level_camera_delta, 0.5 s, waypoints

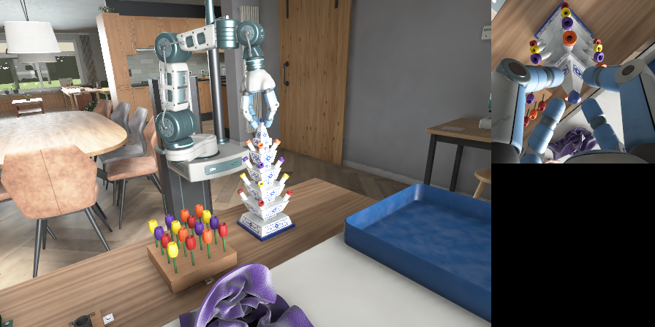R 42 187 952, 9 100 -2, 57 -7 -82, 36, tips 0 -28 157, 28 0 158, 0 28 158, -27 0 158. Base. Camera 1306, -2 32 95, 100 5 0

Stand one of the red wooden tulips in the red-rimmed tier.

R457475470503514492502t500500499i501500500m500501500r498500500 B500500500
